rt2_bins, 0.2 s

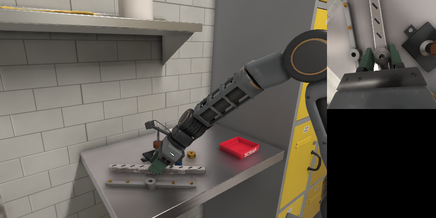R 541 88 30, 49 38 -78, 62 -78 1, 40. Base. Camera 128 520 400, 63 -72 -29, -75 -66 -1

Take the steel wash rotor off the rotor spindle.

0 128 128 124 128 128 128 171 128 128 128
